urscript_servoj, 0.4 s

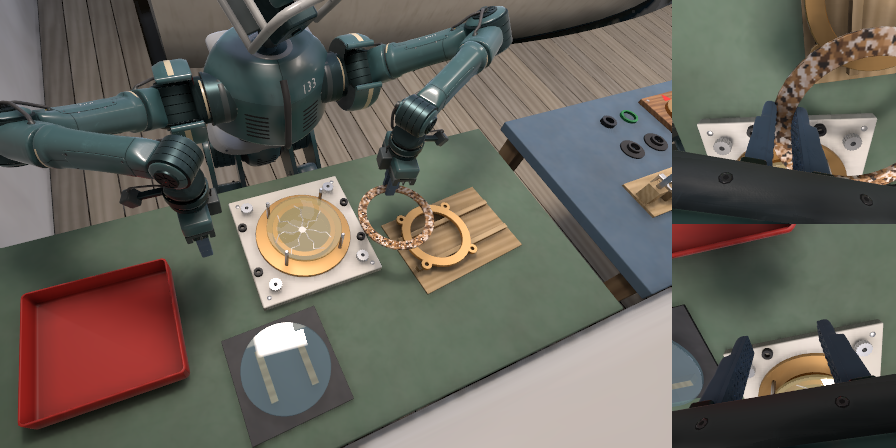R joints 132 57 -106 114 -62 99 145, 372 -246 998, 0 0 -100, -100 0 0, 60. L joints 140 43 -120 118 -56 81 137, 362 170 968, 0 -1 -100, 96 -27 0, 15. Torso joints 258. Base. Camera 785 -230 1652, -45 30 -84, 39 91 11
servoj([2.2970, 1.0011, -1.8552, 1.9856, -1.0833, 1.7270, 2.5378]) # right
rq_move(116) # right
servoj([2.4485, 0.7537, -2.1001, 2.0611, -0.9705, 1.4156, 2.3913]) # left
rq_move(220) # left
set_torso([0.258])
set_base([0.000, 0.000, 0.0000])

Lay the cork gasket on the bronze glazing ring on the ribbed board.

servoj([2.2961, 1.0000, -1.8552, 1.9850, -1.0837, 1.7276, 2.5364]) # right
servoj([2.3727, 0.9549, -2.1816, 2.0227, -1.1492, 1.4597, 2.2064]) # left
rq_move(231) # left
set_base([0.000, 0.000, -0.0002])
